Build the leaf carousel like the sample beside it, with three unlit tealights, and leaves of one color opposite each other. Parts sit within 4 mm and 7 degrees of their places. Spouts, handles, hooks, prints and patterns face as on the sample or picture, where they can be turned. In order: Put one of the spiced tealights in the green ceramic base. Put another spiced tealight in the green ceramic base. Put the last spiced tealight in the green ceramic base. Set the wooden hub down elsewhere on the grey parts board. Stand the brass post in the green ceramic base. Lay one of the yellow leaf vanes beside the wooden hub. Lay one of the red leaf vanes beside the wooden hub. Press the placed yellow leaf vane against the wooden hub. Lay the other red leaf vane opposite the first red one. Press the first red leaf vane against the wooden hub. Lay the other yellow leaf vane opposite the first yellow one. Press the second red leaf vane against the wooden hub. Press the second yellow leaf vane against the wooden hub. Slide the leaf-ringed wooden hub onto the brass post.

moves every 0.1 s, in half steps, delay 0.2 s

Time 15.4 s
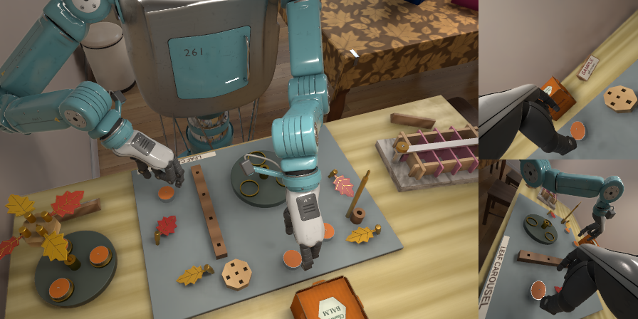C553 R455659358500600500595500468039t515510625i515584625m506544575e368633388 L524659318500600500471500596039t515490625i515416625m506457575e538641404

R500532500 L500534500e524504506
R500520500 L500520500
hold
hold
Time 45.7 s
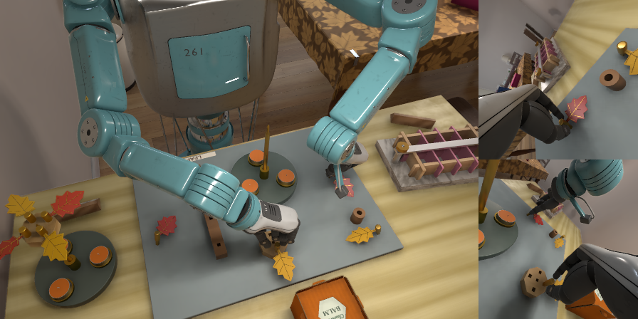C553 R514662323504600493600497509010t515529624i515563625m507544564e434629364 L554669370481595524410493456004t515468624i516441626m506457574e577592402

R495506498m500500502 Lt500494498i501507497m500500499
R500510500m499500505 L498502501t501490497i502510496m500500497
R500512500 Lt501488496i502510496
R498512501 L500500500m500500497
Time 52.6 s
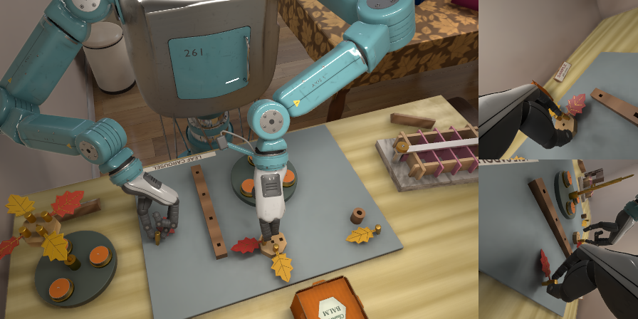C553 R455669331491583444599513502002t515533625i516557626m506543574e372636385 L510662332500600500486500599020t515477624i515428626m506457572e563587394

Rt501510497 L501518502
Rt501511497i502490497m500500497 L501518502i501501500
Rm500500497 L501520502
Rt501510497m500500497 L499522503i501502500
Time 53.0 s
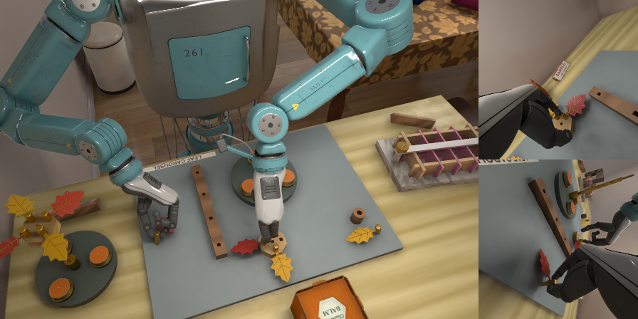C553 R454670331491583444599513502001t515534624i517556625m507543571e372636385 L509665332500600500486500599020t515477624i515428625m506457574e563589394

Rm500500497 L498526505
L498530507
Rm500500497 Li500501501
R501498497
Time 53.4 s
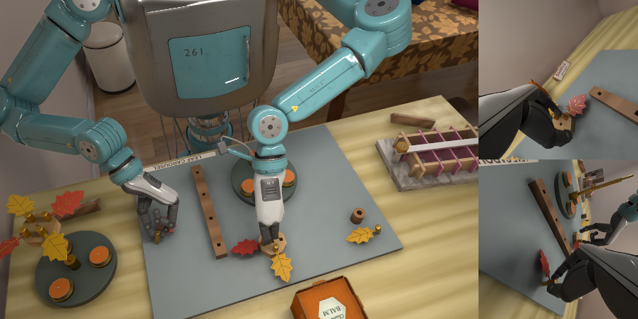C553 R454669332491583444599513502001t515534624i517556626m507544568e372636385 L510666331500600498486502599019t515477624i515429624m506457574e563590394

R502478495502504499500m500500497 L498514507i500500502
R509456490502508499500 L500498506i501500502
R537438473506518498500 L506482504506500500500e501482502
R567434456509526496500i501489496m500501499 L518468502503500497500e507472506
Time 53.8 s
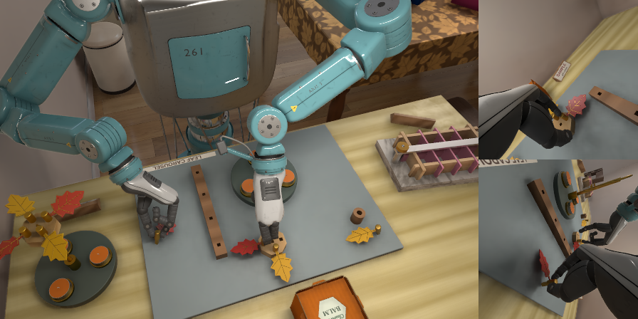C553 R455668331490583445599513501001t515534624i517556626m507544565e372636385 L509665331500600497486503599019t515477624i515429625m506457574e563590394

R592444449510534494500 L551462499502498493500e526468516
R608460453510540492500 L582466502503498490500i499500499e543466526
R619472464511544489500 L604474502503496486500
R624480477511546489500 L612482501504496483500
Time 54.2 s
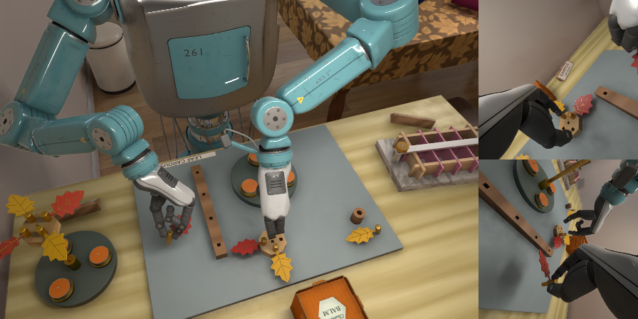C553 R466656324483586452598510484001t515534624i517556626m507544563e389636373 L514660332503600500485501599019t515477624i516429626m506457574e566585396

R626490493508546488500 L614490500505496481500
R627496506507544486500 L617494501505496481500e538484530
R623506522506542487500 L615500502503494481500
R615516534506540487500 L614504500503494481500
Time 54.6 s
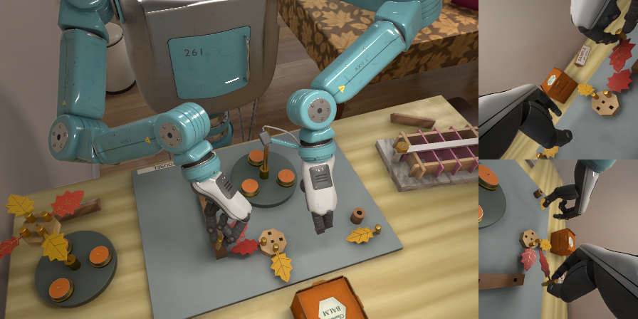C553 R492651319476591466589506454001t515534624i517556626m507545563e420635366 L537656332514599503483500599019t515477624i515429625m506457574e576581403

R593532540504532490500e581496526 L604512502502496484500
R568546536501524491500e545496517 L589518501502498488500
R534550521500514494500e512498504 L556528501502498493500
R511546506e494500496 L526532500
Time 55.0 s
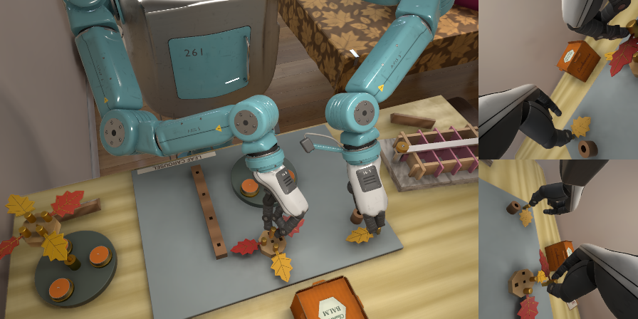C553 R515654326476595478573502431001t515534624i517556626m507545563e443634369 L562656333526596506479500598019t515477624i515429625m506457574e583580409

R499528498e490500496 L508522499501500497500
R498512501 Le503510501
Rt502510497
hold
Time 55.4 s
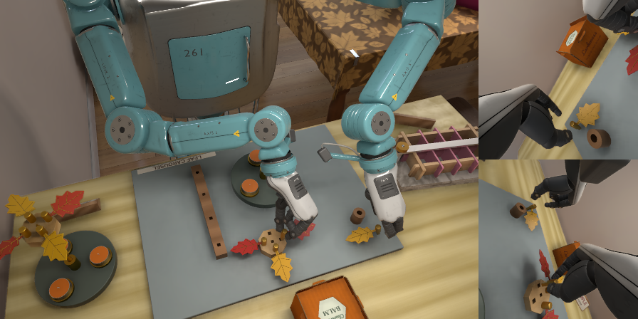C553 R520663328477595479568500427001t515534624i517556626m507545563e444633370 L570662333529595507479499598019t515477624i515429625m506457574e585583410

hold
R498500501499504496500
R495504504497508493500
R493506505496510491500
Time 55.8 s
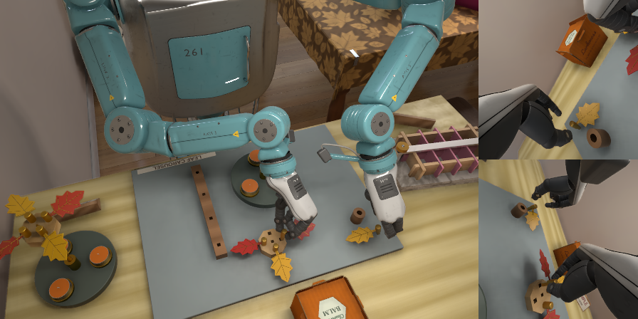C553 R520663328477595479568500427001t516534624i517556626m507545563e444633370 L570662333530595507479499598019t515477624i515429625m506457574e585584410

R497506503
R499506503
R500506500
R500506500
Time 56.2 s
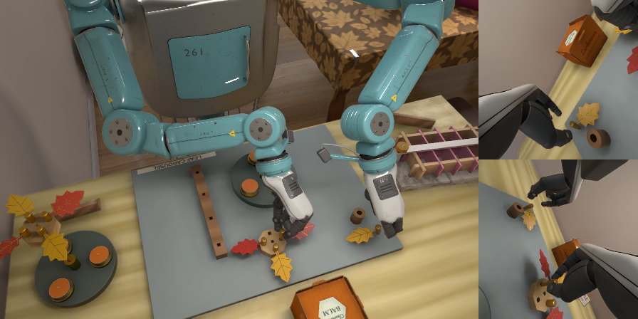C553 R519664329481596478564495423001t516534624i517556626m507545563e442636371 L570662333530595507479499598019t515477624i515429625m506457574e585584410

R500506500
R500506500
R500506500
R500506500
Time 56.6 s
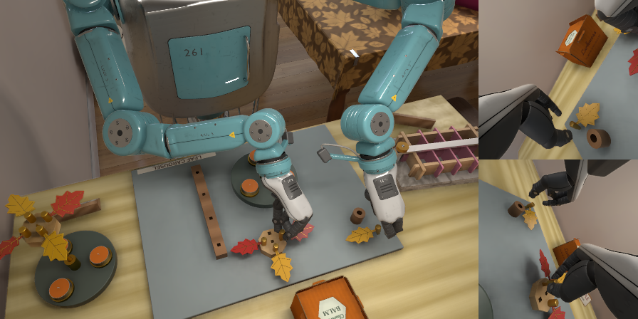C553 R519665329481596478564495423001t516534624i517556626m507545563e442636371 L570662333530595507479499598019t515477624i515429625m506457574e585584410

R500506500
R500506500
hold
hold
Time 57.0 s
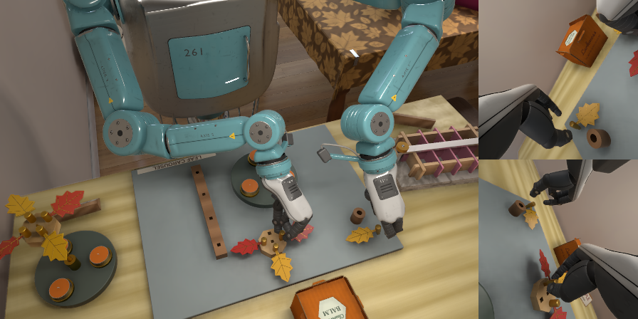C553 R519666329481596478564495423001t516534624i517556626m507545563e442637371 L570662333530595507479499598019t515477624i515429625m506457574e585584410

hold
R500500500t501506499i500494498 L500514500t500496500i500504500
Rt500501500i500499500 L503526501t500495500i500505500
Rt500499500i500501500 L503530501
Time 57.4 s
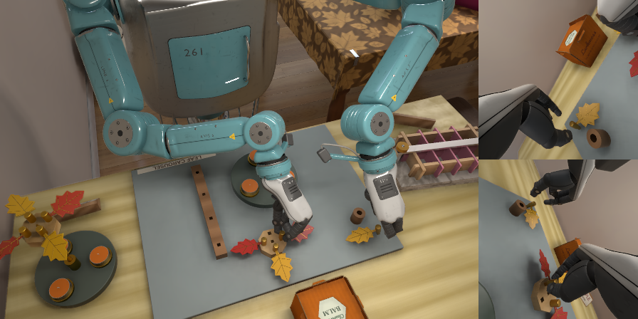C553 R519667329481596478564495423001t516534624i517556626m507545563e442637371 L570662333530595507479499598019t515477624i515429625m506457574e585584410

R500498500t500499500i500502500 L503526501t500496500i500505500
R498492501505500496500t500498500i500502500 L500520500t500496500i500505500
R496484501511500489500t500497500i500502500 L500514500t500496500i500505500
R489478504518500484500t500493500i499509500m500500502 L500506500t500496500i501505500
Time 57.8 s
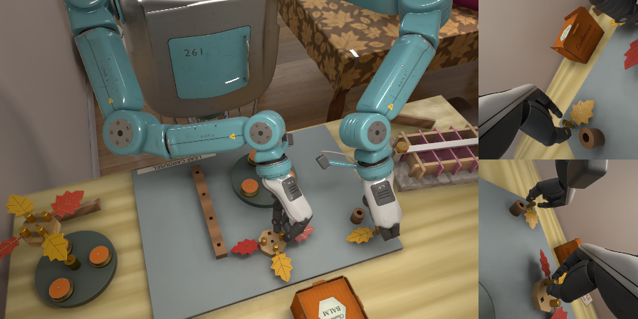C553 R519666329481596478564495423004t516532624i516558626m507545563e442637371 L570668333530595507479499598011t515472624i515435625m506457574e585587409

R482478509524498480500t500489500i499513500m500497504 L500502500t500496500i501505500
R479484513524498480500t500492500m500499507 Lt500496500i501505500
R480492514521500483500t500496500m500500504 Lt500496500i500505500
R489502511513500490500i500502499m500500506 Lt500498500
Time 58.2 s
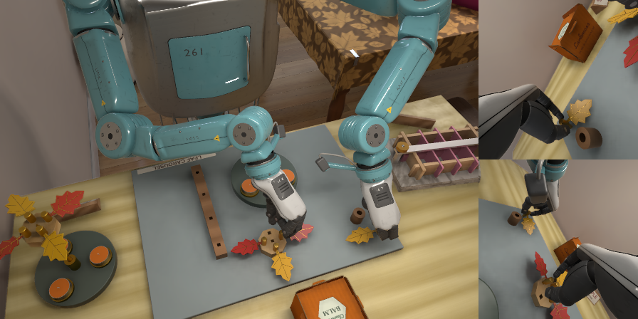C553 R517662331494599492564498424016t515524625i515568626m507543566e438638370 L570669333530595507479499598003t515467624i516441626m506457574e585588409

R495508504505500496500m499500505 Lt500497499i500504499m500500499
R500510500 Lt501493498i502507497m500500497
R500512500 Lt501489497i502510496
R500514500m500501501 Lm500500497
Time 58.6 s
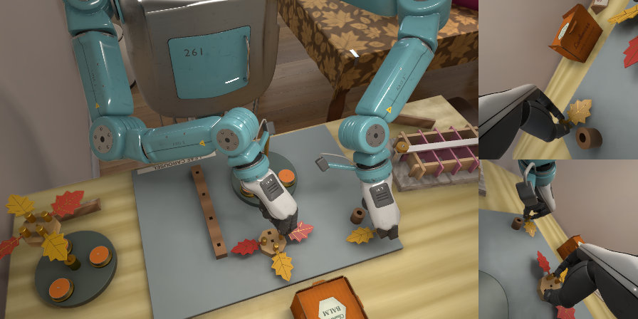C553 R515663333500600500564500423020t515522624i515571625m506543573e434640371 L570669333530595507479499598001t515466625i516443626m506457574e585588409

R499518503 L500498500t501489497i501510497m500500497
R498520501 L499480498499508503500m500500497
R498522501i500499501 L497460497500518504500m500500497
R499524503 L485448489499538509500m500500497e518468523
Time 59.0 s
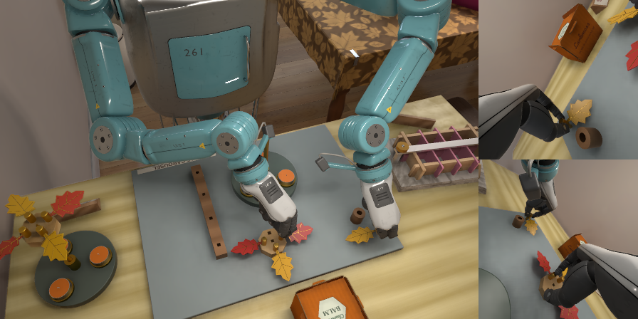C553 R515665333500600500564500423021t515522625i515572625m506543574e433641372 L570669333530595507479499598000t515465624i516443625m507457570e585588409

R497528503 L470450478501556513500e514472520
L463460472501566514500m500500497e507478512
L460470471503566514500e501494504
R496518501 L459476473503566512500m500500497
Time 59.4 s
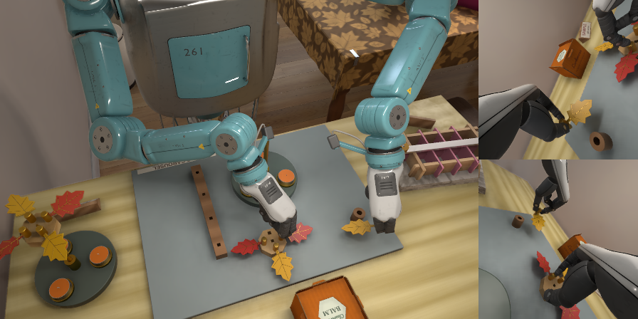C553 R515666333502600498564497423020t515522625i515571625m506544574e433642372 L565658330524597499510499599000t515465624i516443626m507456567e588583413

R496504501 L456482475504564511500
R498488501 L454486477507566512500e489562478
R497468499 L447486480509570512500m500499499e472566466
R487442501503498501500 L440490485509574512500e448554450
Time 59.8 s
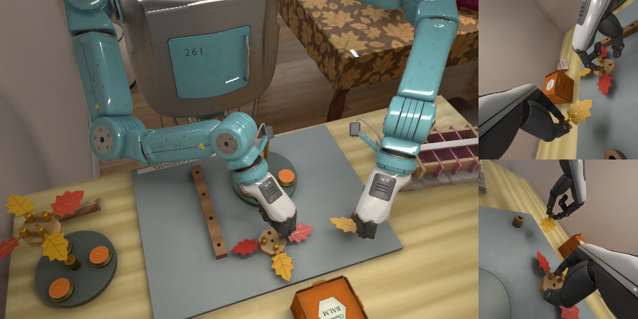C553 R515665333501600499564499423021t515522625i515572626m506544574e433642372 L556654324513599493554499584000t515465624i516444626m507456564e588585412

R470418501500494500500e482464471 L431488489510576509500e419536435
R451410500500494500500i500500499e460452458 L418494498510568509500e409524437
R434408500500492500500e448450460 L403496506509552505500
R422414505503492501500 L394502520505532502500
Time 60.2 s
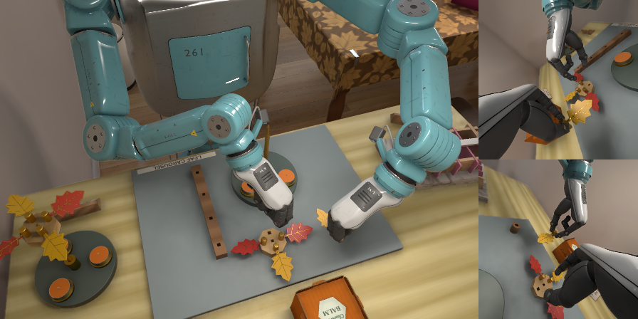C553 R511652333500600499566499425020t515522625i515571626m506544574e432638368 L542651321502600497589500545001t515465624i516444626m507455563e578596402

R413420504503492501500 L392510536502514499500
R413434502501492502500 L407526543
R417448503500492500500e438478490 L433540542
R430470502e435476493 L459548531
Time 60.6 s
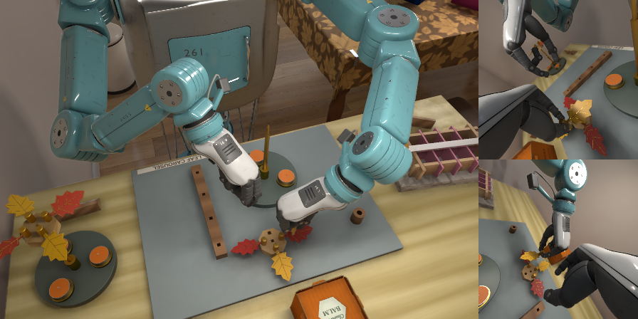C553 R494634334500600500570500429020t515522625i516571625m506544574e421629362 L520653327500600500597500526001t515465624i516444626m507455563e567598396

R451492500501498502500e444484499 L482548516
R472506500e467494502 L497534503
L502518499
hold
